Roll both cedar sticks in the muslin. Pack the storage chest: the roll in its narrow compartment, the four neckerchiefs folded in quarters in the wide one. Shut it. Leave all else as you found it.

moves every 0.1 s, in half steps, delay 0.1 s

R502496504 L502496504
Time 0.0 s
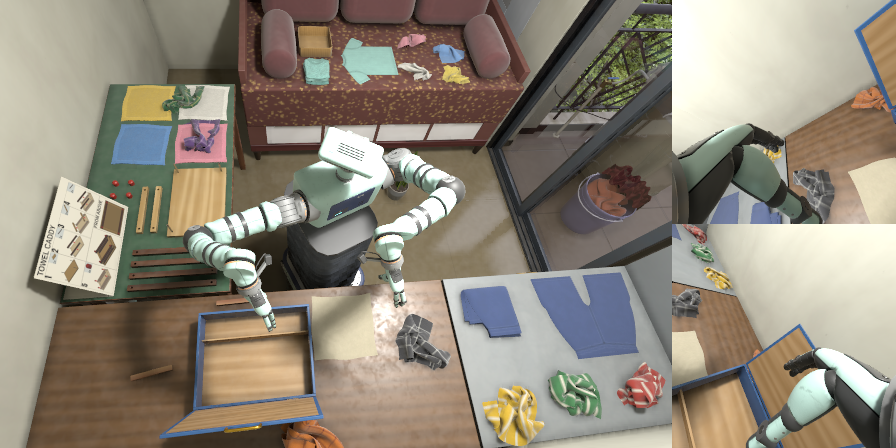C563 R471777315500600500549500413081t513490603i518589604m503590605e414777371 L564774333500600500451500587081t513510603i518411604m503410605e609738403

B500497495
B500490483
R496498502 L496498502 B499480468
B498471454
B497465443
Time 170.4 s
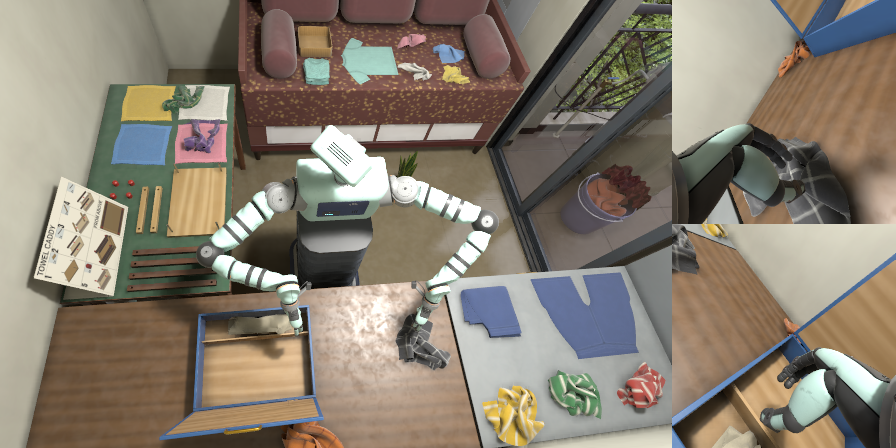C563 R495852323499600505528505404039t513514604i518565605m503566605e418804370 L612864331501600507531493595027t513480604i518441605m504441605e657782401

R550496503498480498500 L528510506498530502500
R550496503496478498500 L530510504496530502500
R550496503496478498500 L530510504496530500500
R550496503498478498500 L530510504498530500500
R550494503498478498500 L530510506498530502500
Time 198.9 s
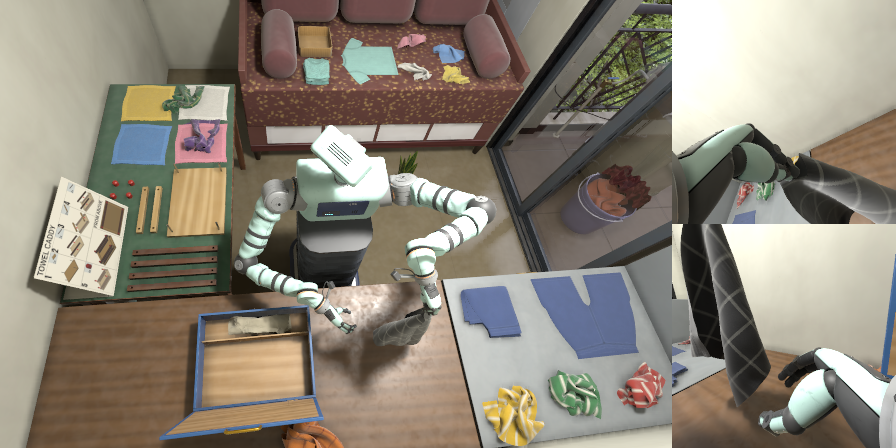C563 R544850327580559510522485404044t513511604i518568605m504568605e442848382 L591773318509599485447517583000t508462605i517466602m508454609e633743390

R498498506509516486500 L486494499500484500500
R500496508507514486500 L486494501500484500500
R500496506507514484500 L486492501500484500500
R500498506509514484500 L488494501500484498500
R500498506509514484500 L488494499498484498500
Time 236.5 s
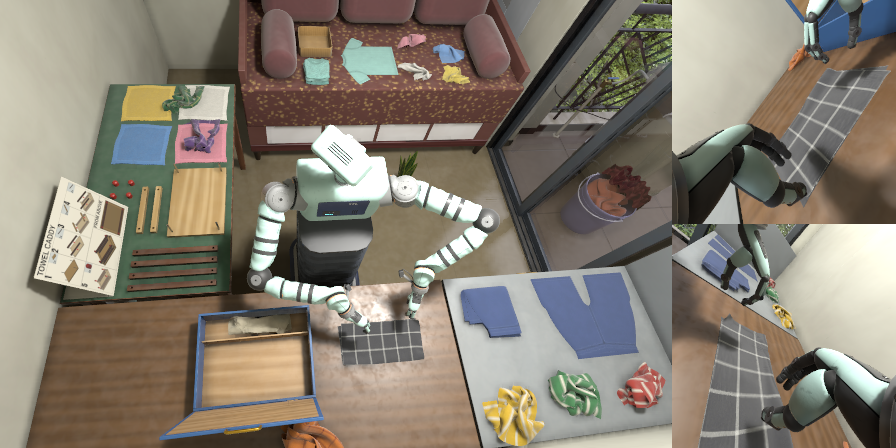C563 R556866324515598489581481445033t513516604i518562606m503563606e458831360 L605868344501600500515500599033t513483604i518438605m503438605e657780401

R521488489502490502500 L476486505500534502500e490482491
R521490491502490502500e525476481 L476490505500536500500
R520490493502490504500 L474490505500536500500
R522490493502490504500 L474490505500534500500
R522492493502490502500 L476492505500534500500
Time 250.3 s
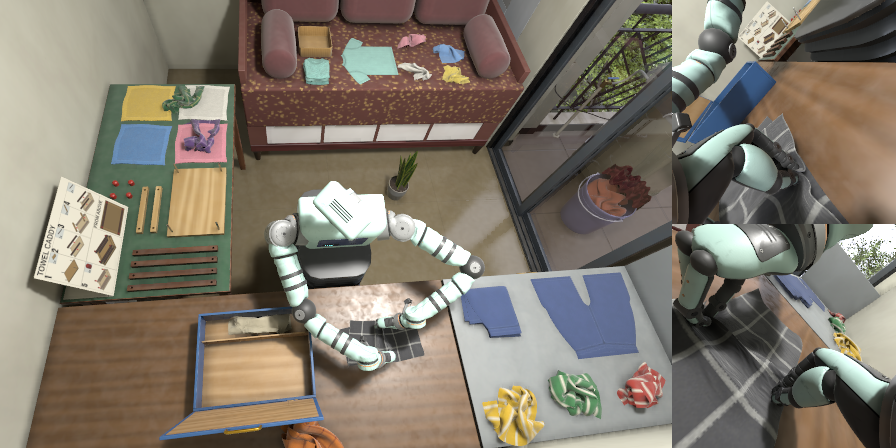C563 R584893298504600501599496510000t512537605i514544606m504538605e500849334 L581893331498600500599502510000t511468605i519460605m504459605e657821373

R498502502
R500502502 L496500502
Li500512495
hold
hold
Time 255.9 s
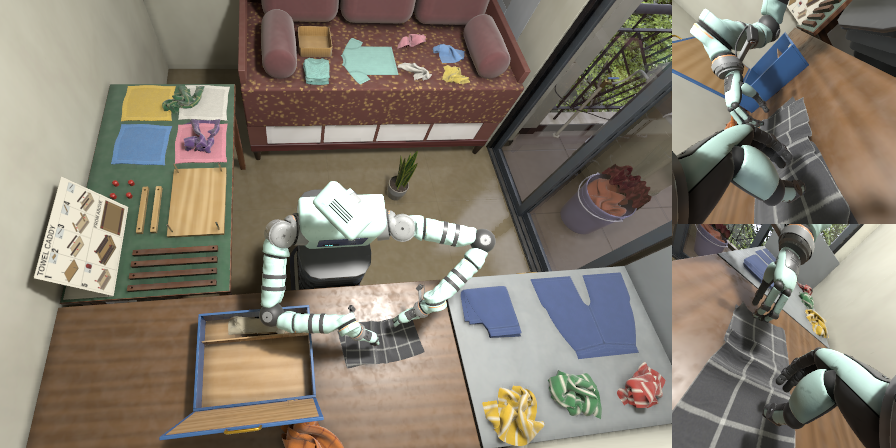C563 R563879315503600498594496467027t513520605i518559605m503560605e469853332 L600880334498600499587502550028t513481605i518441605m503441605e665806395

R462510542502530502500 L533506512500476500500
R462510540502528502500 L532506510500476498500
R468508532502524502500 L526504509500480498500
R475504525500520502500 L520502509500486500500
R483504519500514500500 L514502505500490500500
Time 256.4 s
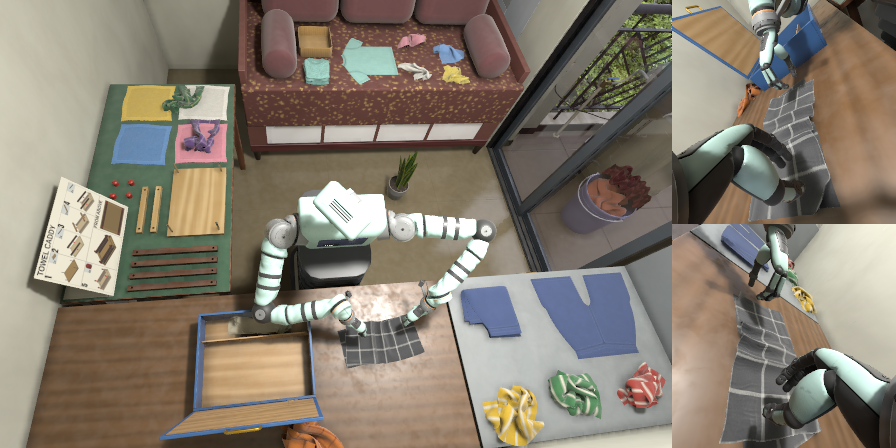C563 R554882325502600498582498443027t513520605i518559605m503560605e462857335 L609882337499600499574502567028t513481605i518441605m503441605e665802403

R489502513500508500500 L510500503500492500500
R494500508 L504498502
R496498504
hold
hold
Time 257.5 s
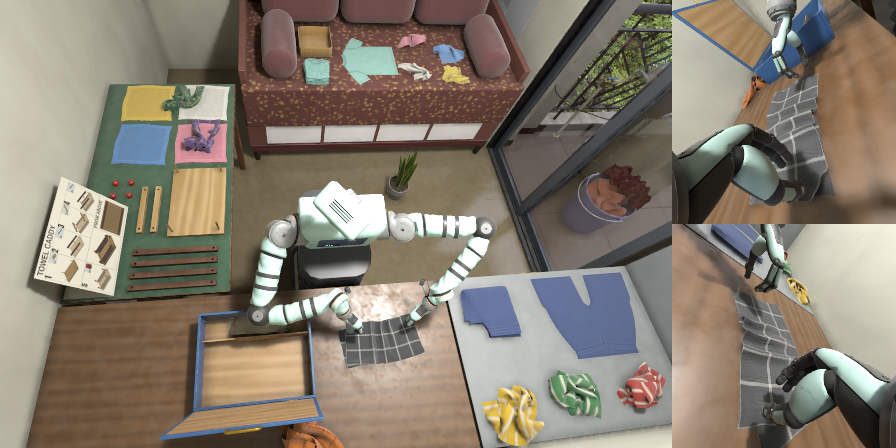C563 R551883328501600498578498437027t513520605i518559605m503560605e459848331 L612883337499600499570502572028t513481605i518441605m503441605e665801405

hold
hold
hold
B500503500
B498515500
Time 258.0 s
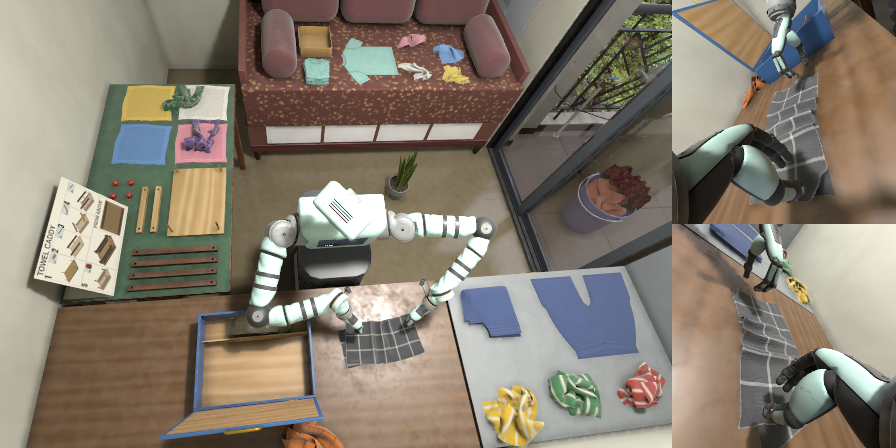C563 R551883328501600499577498436027t513520605i518559605m503560605e460841328 L612883337499600499570502572028t513481605i518441605m503441605e666801405

B495530500
B494542500
B494546500
L506500502500500500500 B494541499
B495529500
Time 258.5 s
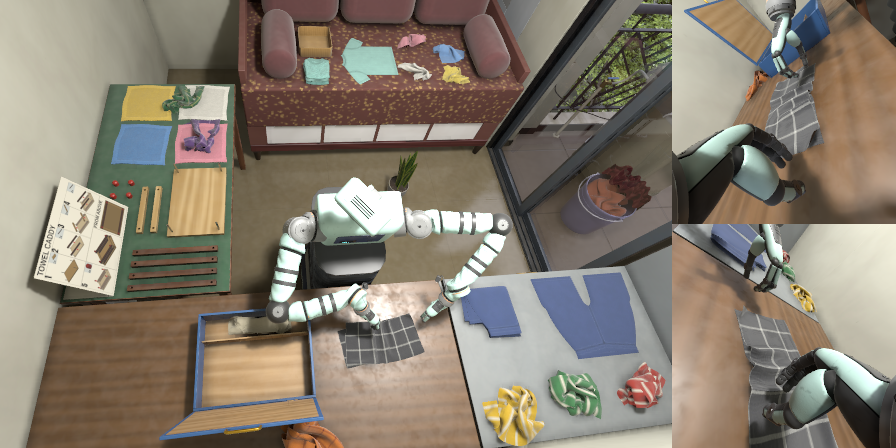C563 R571883333501600499577499436027t513520605i518559605m503560605e476841332 L632883342498600499570502572028t513481605i518441605m503441605e682801409

hold
hold
hold
hold
hold
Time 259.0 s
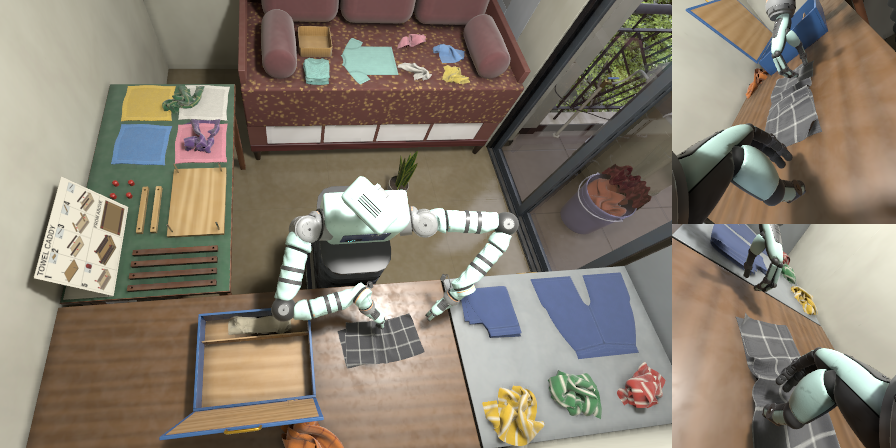C563 R573883334502600499577498436027t513520605i518559605m503560605e482842334 L634882343500600499570501571028t513481605i518441605m503441605e689801411

hold
hold
hold
hold
hold
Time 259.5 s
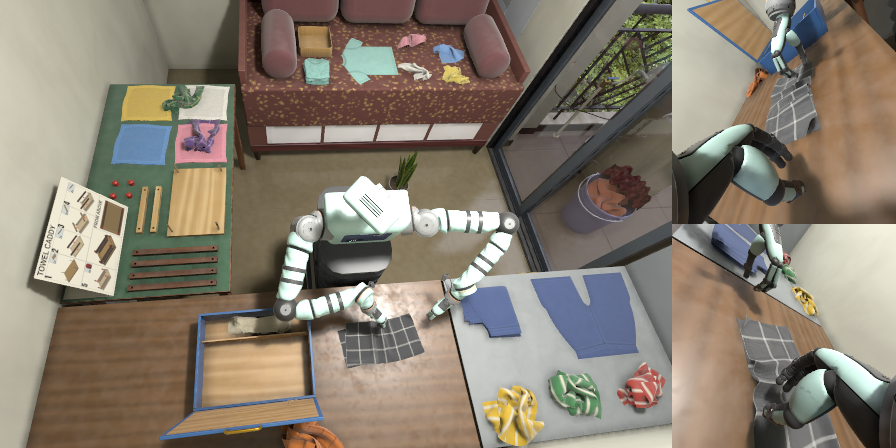C563 R575883334501600499577498436027t513520605i518559605m503560605e483842334 L635883343499600499570502572028t513481605i518441605m503441605e689801411

R510496493500504500500t500499500i500501500 L494498502i500499500m500499500
R521494483500508500500 L486498501
R531494474500512500500 L478496499500498500500
R540492466500514500500 L472496498
R542490462498516500500 L468498500500498500500
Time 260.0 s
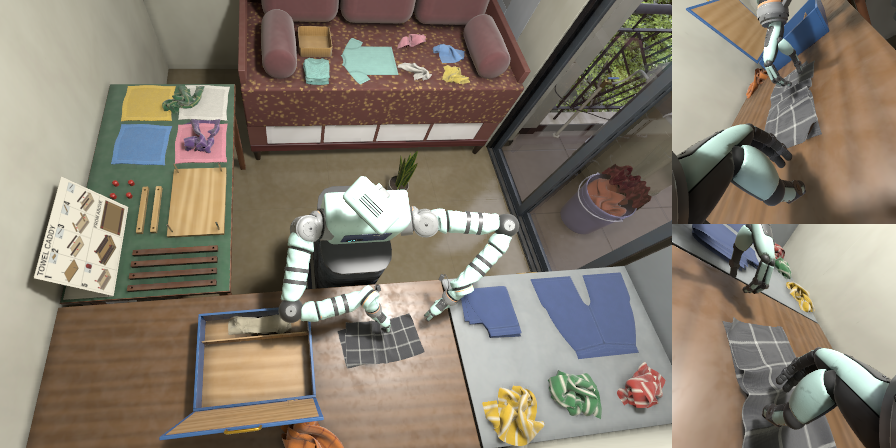C563 R580882329501600499572499431028t513519605i518560605m503560605e488841333 L632883343499600499569502572029t513481605i518440605m503440605e689802409

R544492462498516498500 L468498500500496500500
R544492462498518498500 L470498500
R542492460498518500500 L470498500498498500500
R544490460498516500500 L470498500498498500500
R544492462498516498500 L468496500500498500500
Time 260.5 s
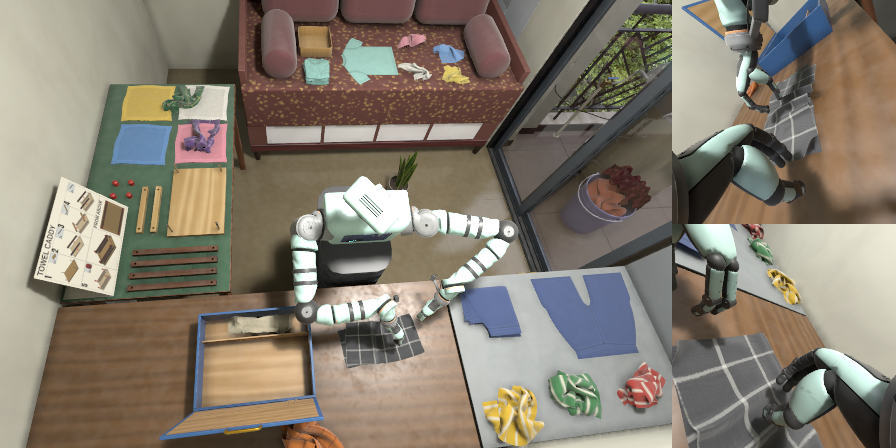C563 R594881317500600499559499419028t513519605i518560605m503560605e505839332 L624883342499600498567502574029t513481605i518440605m503440605e689807404

R544494464498518498500 L470498498500496500500
R546496468498518498500 L470500498
R551502475498520498500 L470502500500496500500
R553508481498522500500 L470504500500496500500
R555512487498522500500 L470506500500496500500
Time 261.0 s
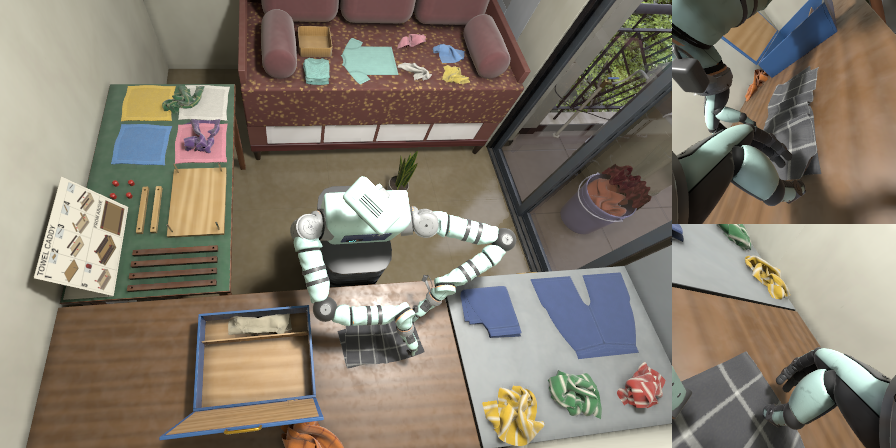C563 R608882308500600499543499410028t513519605i518560605m503560605e523838336 L616884342499600499564501576029t513481605i518440605m503440605e688812397

R553514489498522498500 L472506498500496500500
R545510490498518498500 L476504499498496500500
R534508492498514498500e555482525 L480502499
R524504495498510498500e541476518 L484500501500498500500
R514500499498506500500e527484514 L490498501
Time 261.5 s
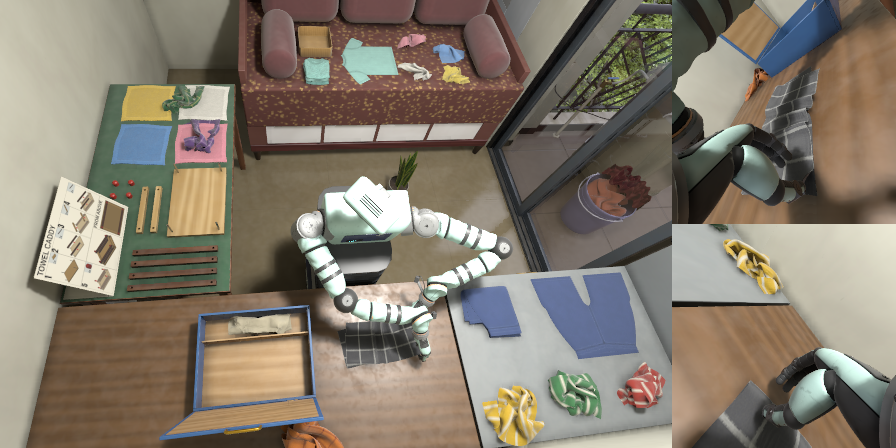C563 R620885305500600499529499404028t513519605i518560605m503560605e537836342 L610886341499600499562502578029t513481605i518440605m503440605e687817392

Re516494509 L494498502
hold
R498496502
hold
hold
R498500502 L500500500
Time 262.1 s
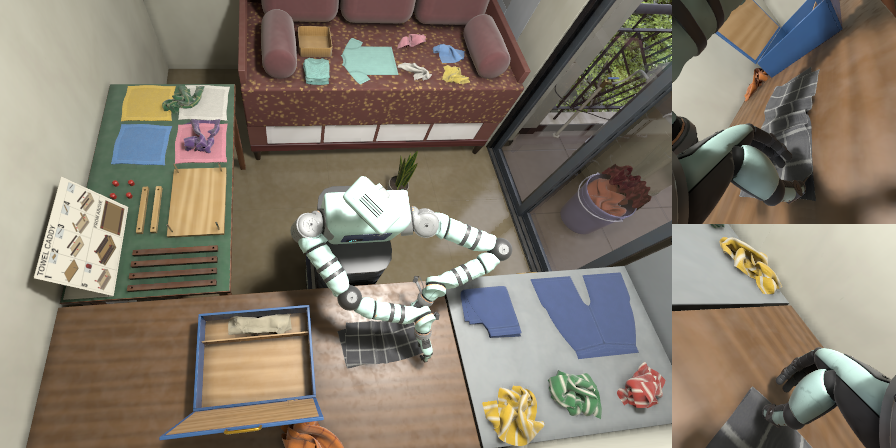C563 R621886305500600498528498404028t513519605i518560605m503560605e541834344 L609886341499600499562502579029t513481605i518440605m503440605e687818391

R500504502e506494502 L500504498
R500508504502500500500e510492505 L502506498498500502500
R500510504e510496507 L502508496
R500510504502500500500e510498507 L500510498
R498512502e508500504 L498514500498500500500
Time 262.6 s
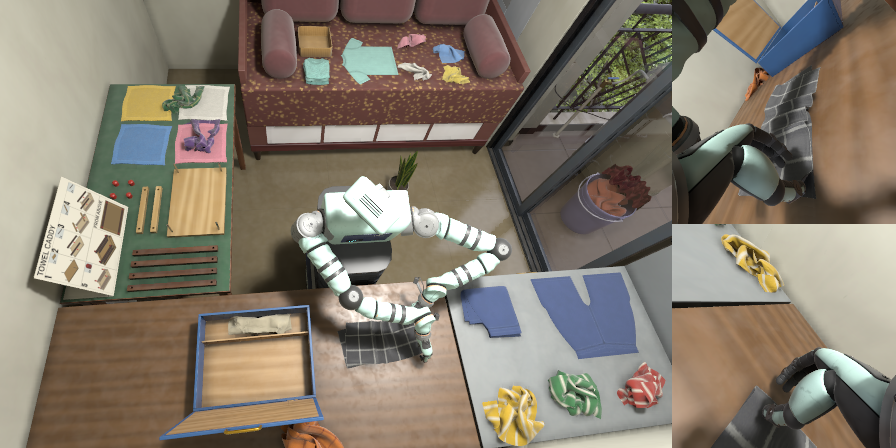C563 R622888305500600499528499404028t513519605i518560605m503560605e542833344 L610888340498600498562503579029t513481605i518440605m503440605e687819392

R496512500e508500504 L498514500
R496512502e508498506 L498512500
R496508504e508498504 L498508502
R498504502e508498504 L498506502
R498502502e508498504 L498504502
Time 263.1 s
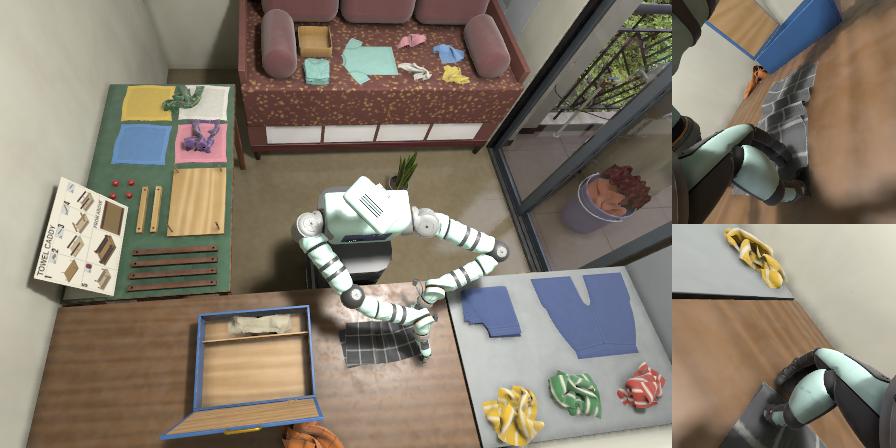C563 R622893305500600500528500404028t513519605i518560605m503560605e544832345 L610893340498600497562504579029t513481605i518440605m503440605e687823391

R498500502e506496504 L498502502
Re506498504
R496498504
hold
hold
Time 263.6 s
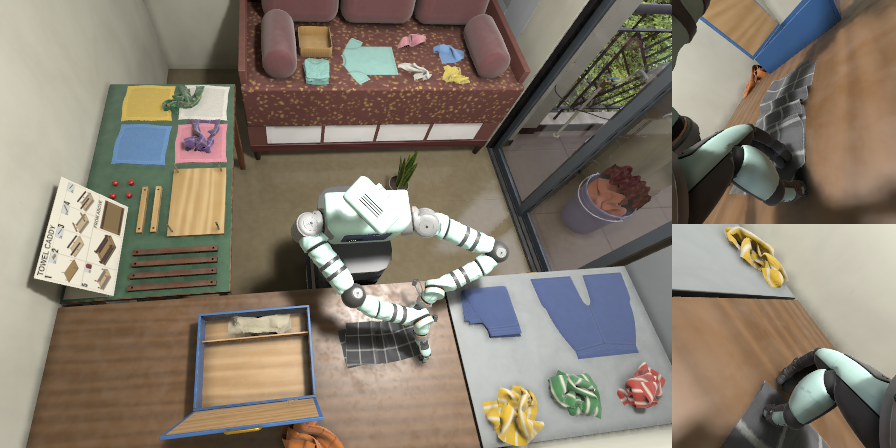C563 R622893305500600500528500404028t513519605i518560605m503560605e544831345 L610893340498600497562504578029t513481604i518440605m503440605e686823391

hold
R498498502
R498500502 L498500502
Rt499499500
Lt500501500
L498500500t500501500
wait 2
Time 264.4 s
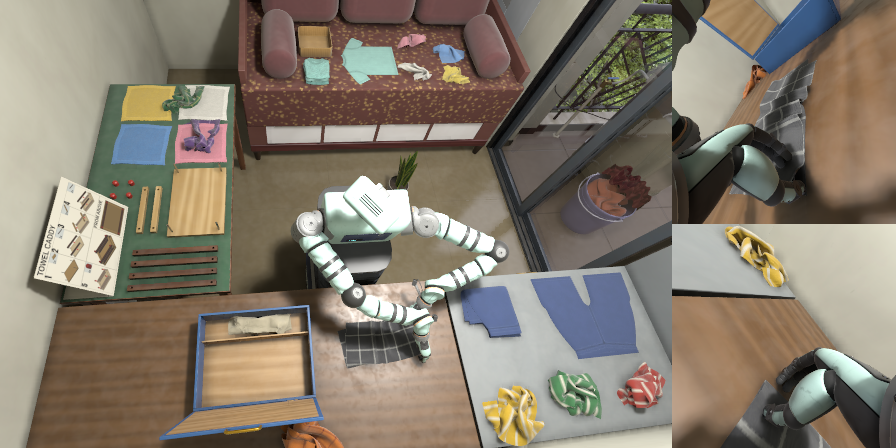C563 R622893305500600500528500404028t513519604i518560605m503560605e544831345 L610893340498600497562503578029t512481604i518440605m503440605e686823391

hold
hold
R498500502t499498500
hold
R498502502
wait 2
Rt500504500i500495500m500495500 L498500500t500496500i500504500m500505500
R496500504 L496500498
R496500506i500495500m500495500 Li500504500m500505500
Rt500504500i500495500m500495500 L496500496t501496500i500505500m500505500
R496500504i500495500m500495500 L494500496t501496500m500505500
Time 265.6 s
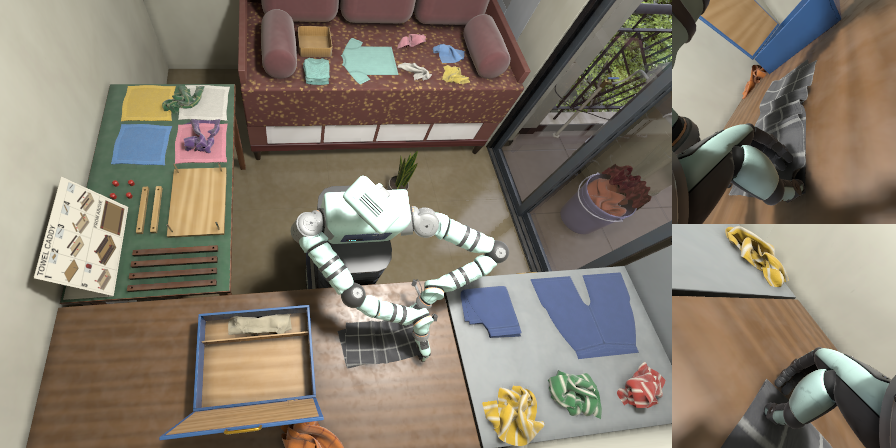C563 R622893306500600500528500404021t513521604i518555605m503555605e544831345 L610893339498600497562503578022t512479604i518444605m503445605e686823391

R496500506t500504500i500495500m500495500 L494500496t500496500i500505500m500505500
R496502504t500504500i500494500m500495500 L496500496t500496500i500505500m500505500
R496502504t500504500i500494500m500494500 L496500498t500496500i500505500m500505500
R496502504t500504500i500494500m500494500 L496500498t500495500i500505500m500506500
R496500504t500505500i500493499m500494499 L494500496t500495500i500505500m500506500
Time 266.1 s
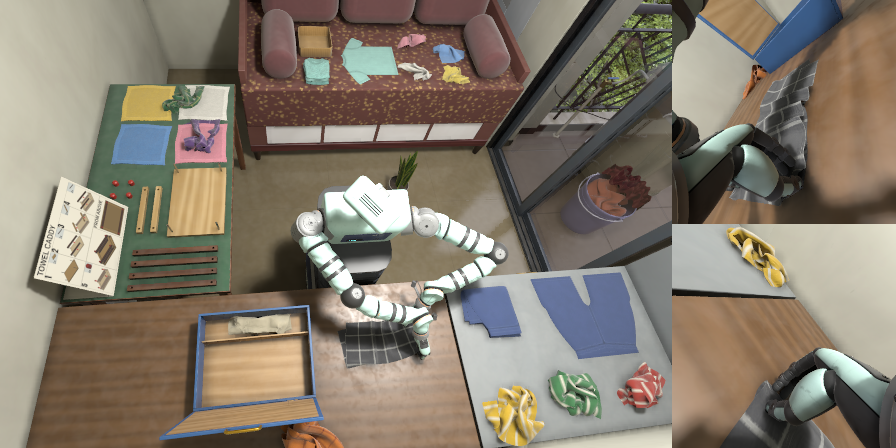C563 R621893307500600500528500404010t513525604i518548606m503548606e543831345 L609893338498600497562503578011t512475604i518451605m503452606e686824389

R496502506t500505500i500493499m500494500 L494500496t500495500i500506500m500506500
Rt500505500i500494499m500494500 L496500498t500494500i500506500m500506500
R496502504t500506500i500495499m501494500 L496502498t501494500i500506499m500505500
R496502506t499507500m501499499 L496502496t501493499i500505498
L496502498t501493498i499504499m500503499
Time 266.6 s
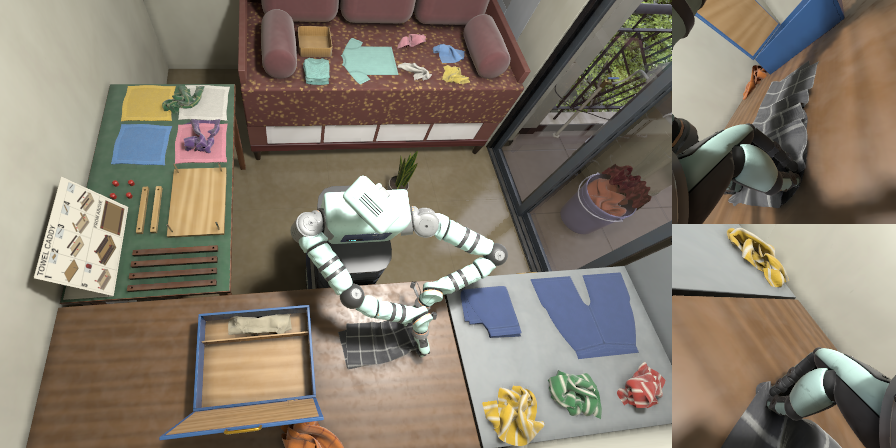C563 R621893308500600500528500404000t514529605i518540605m503541607e543831344 L608893337498600497562504578000t512471605i518457606m503460606e685825388

Rt499509497i499495498m500494497 L498500498t502485495i498507497m500505497
Rt500514494i498491496m500491497 Lt503479492i498509495m501506496
Rt501518492i498489495m501490496 L498500500t502479492i499510495m501507496
R498502502 Lt502481493i499508496
Ri499490495 Li498507497
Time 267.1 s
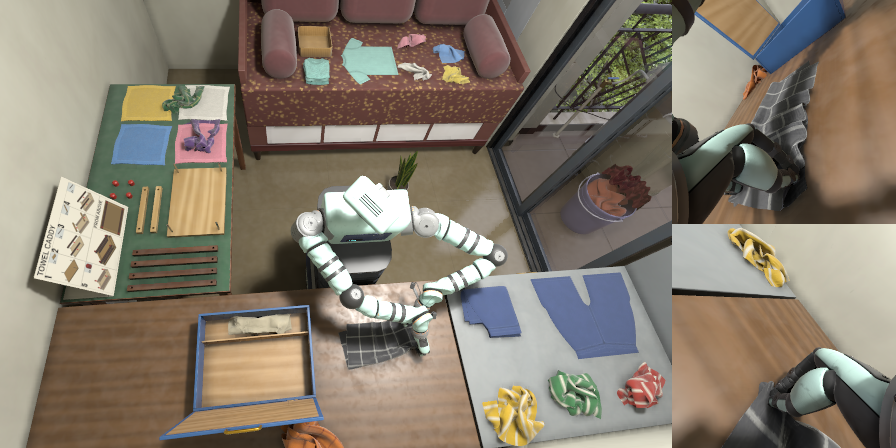C563 R621893308500600500528500404000t513532605i517538604m503539606e542831344 L608893336498600497562504578000t512466604i518464603m503461606e685825388

Rt501519493 Lm502506497
hold
hold
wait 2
L498496502t503485494i498506497m501505497
L498494502502500500500t502495497i499498500m500496499
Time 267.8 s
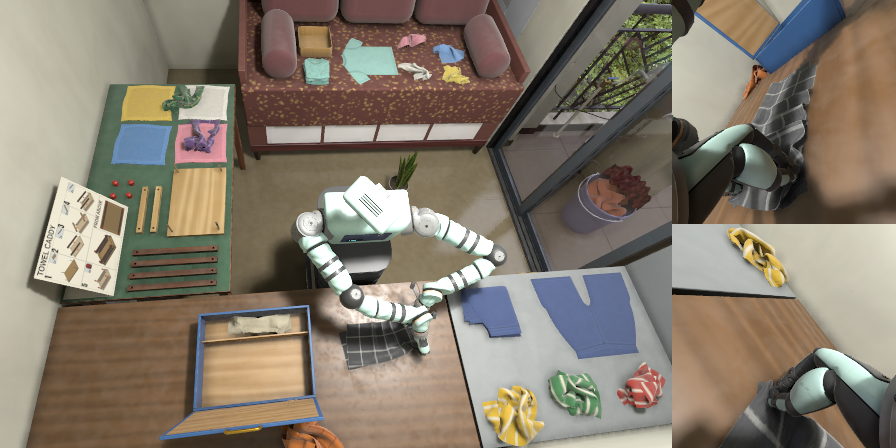C563 R621893308500600500528500404000t514532605i518538604m506539606e542831344 L608893337498600497562504579000t511465604i519464603m503461606e685825388

L500490500t501510500i500485502m500485500
L500488500t501518500i499478501m500483500
L498488502502500498500t501518501i500483501m501482500
L500488502t500510500i499488500m500490499
L500492502m500495500
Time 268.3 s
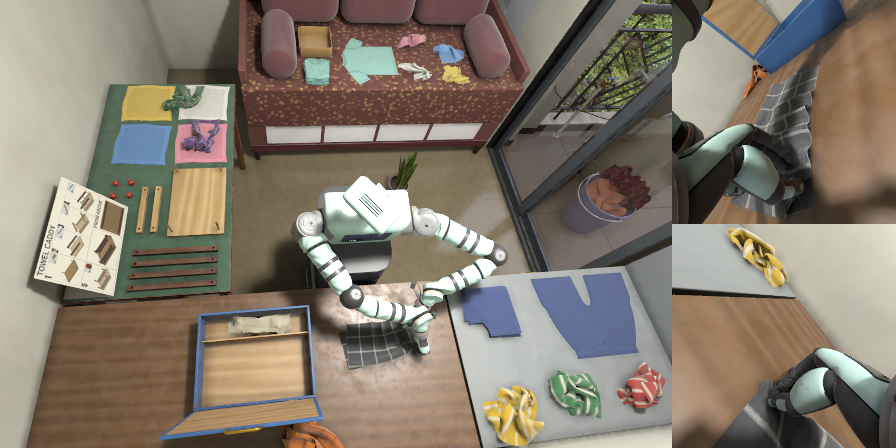C563 R621893308500600500528500404000t514532605i518538604m506539606e542831344 L608891337499600499562502579028t513482604i519442605m503440605e685823387

Lm500499500
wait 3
L500498502
L502498504
L504498504500502498500
L504498504
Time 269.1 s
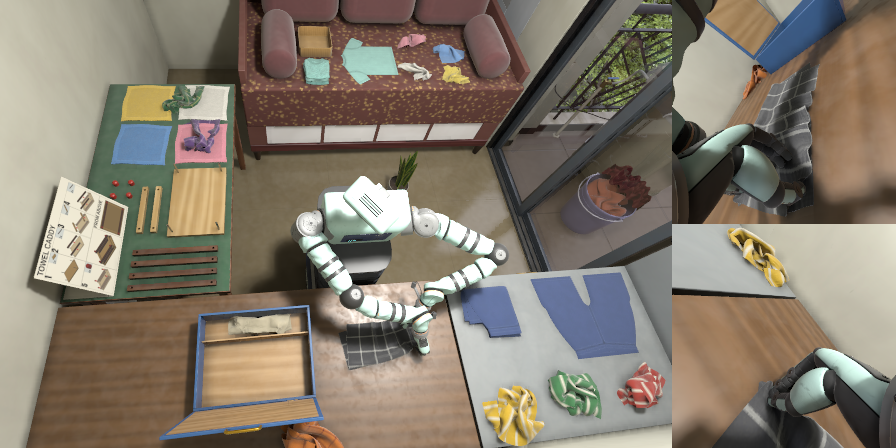C563 R621893308500600500528500404000t514532605i518538604m506539606e542831344 L608891337499600499562502579030t512482604i518440605m503439605e685822388

L504500504502502498500
L504502502
L502504502
L500506502
L498506500
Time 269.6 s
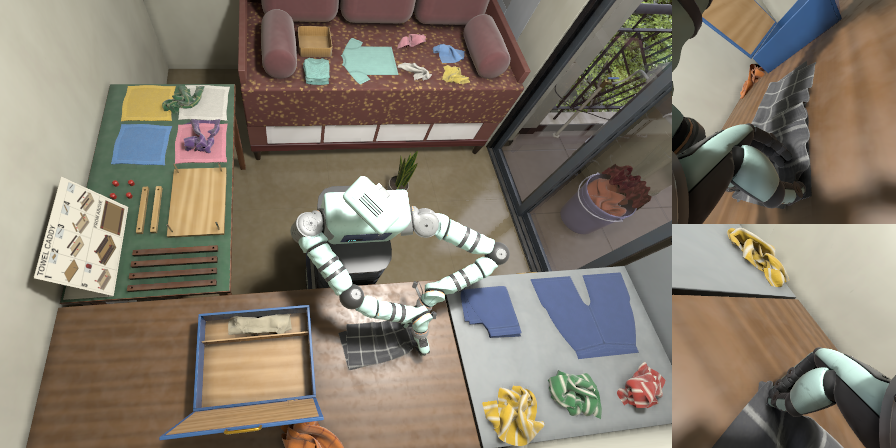C563 R621893308500600500528500404000t514532605i518538604m506539606e542831344 L610892338500600500563500578030t512482604i518440605m503439605e685822388

L498504502
L498502502
hold
hold
hold
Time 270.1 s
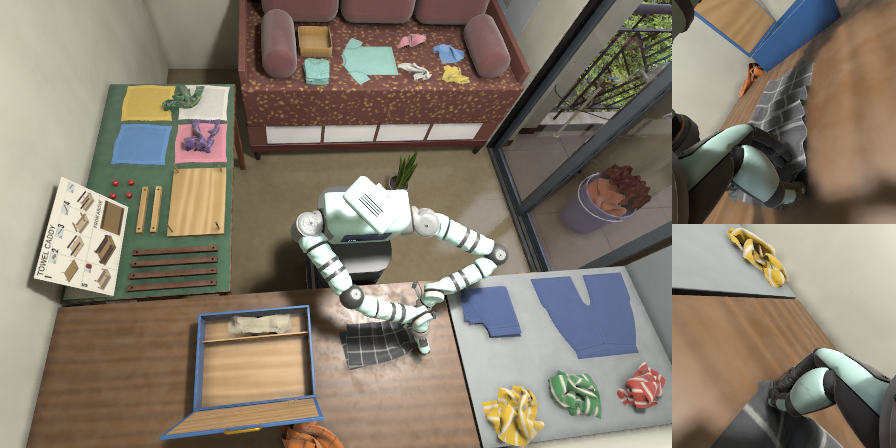C563 R621893308500600500528500404000t514532605i518538604m506539606e542831344 L610893337500600500563500578030t512482604i518440605m503439605e685823388

hold
L500500502
L500502502
L498504500
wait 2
Lt500500501i500498501
L500502502500500500500
Lm500499501
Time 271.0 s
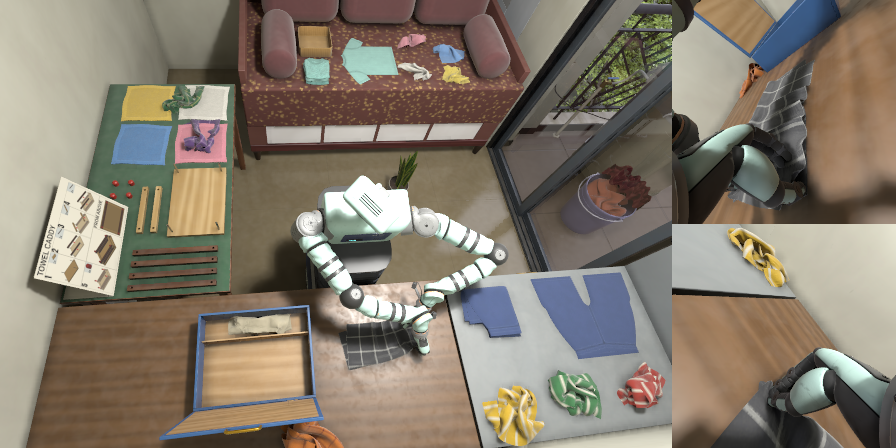C563 R621893308500600500528500404000t514532605i518538604m506539606e542831344 L610893337499600499563501578030t512482605i518440605m503440605e685823388

L500504502m500499500
L500504502500500500500
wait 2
L498504500t500494500i500505500m500505500
L498502498
L496502498i500506500m500505500
L496502498t500494500i500506500m500505500
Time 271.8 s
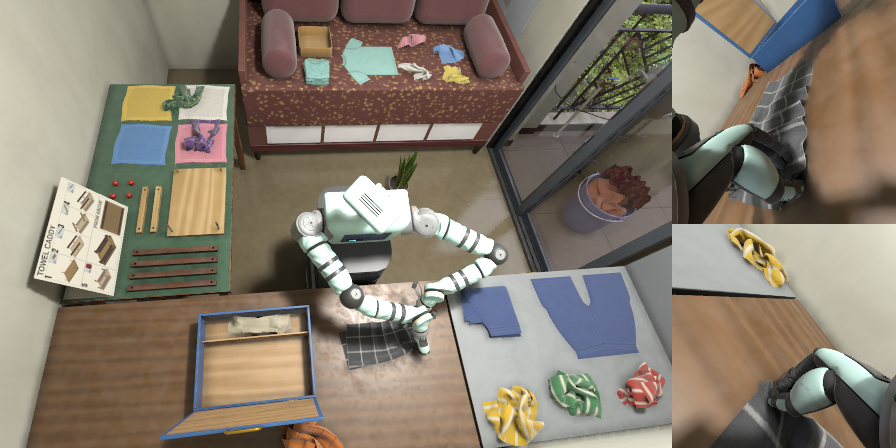C563 R621893308500600500528500404000t514532605i518538604m506539606e543831344 L610893337499600499563501577024t512479605i518442606m503442605e685823388

L496504498t500494500i500506500m500505500
L496502498t500494500i500507500m500505500
Lt500493499i500507499m500505500
L496504498t501493499i500508499m500505500
L496502498t501493499i500507499m500505500
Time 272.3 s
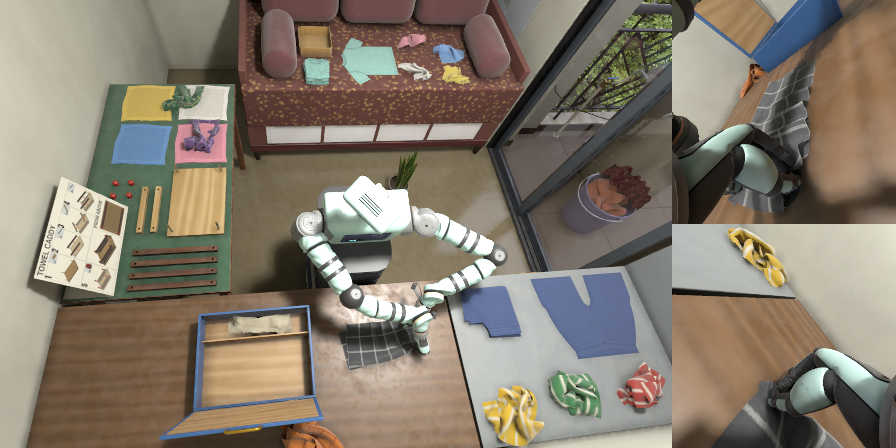C563 R621893308500600500528500404000t514532605i518538604m506539606e542831344 L609893336499600499563501578008t512471605i518451606m504450605e685824387

L496502498i500506500m500505500
L496502498t500495500i500506499m500505500
L496504500i500500499m500505500
L496504500t500499500m500506500
Lt501499499m500506499
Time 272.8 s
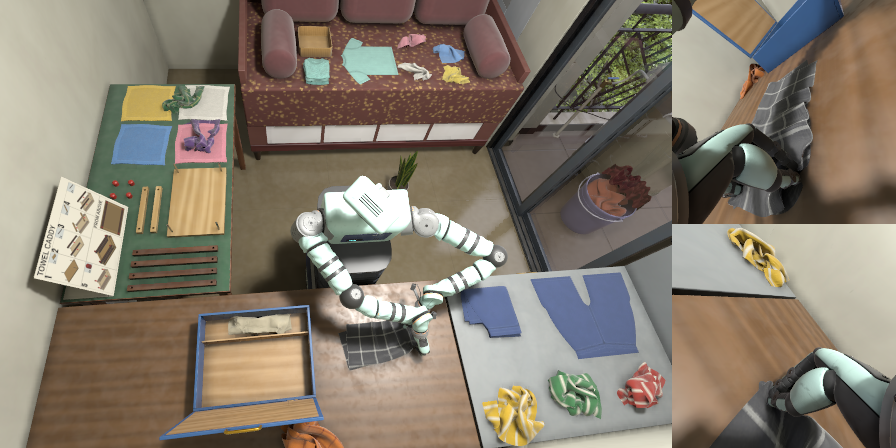C563 R621893308500600500528500404000t514532605i518538604m506539606e542831344 L608893335499600499563501578000t512469606i518457606m503456606e684824386

L498504500t501490497i499505499m500502498
Lt502483494i499509497m500503497
Lt503478492i499512496m501504497
hold
hold
